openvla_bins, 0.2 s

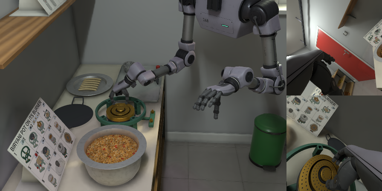R -131 38 1898, 3 86 51, -99 -3 11, 54, tips 14 13 124, 24 82 125, 5 81 125, -11 41 61, -27 39 54. L 246 63 1300, -37 93 -8, 74 35 58, 96, tips 15 12 123, 26 -105 124, 5 -106 125, -16 -106 122, -40 -102 103. Base. Camera 1122, -4 -86 -51

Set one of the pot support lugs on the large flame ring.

128 125 126 128 128 128 147 129 129 128 128 127 128 128 127 128 128 128 130 128 127 130 128 128 128 128 128 128 255 128 128 128 128 128 128 128 128 128 128 128 128 128 128 128 128 128 128
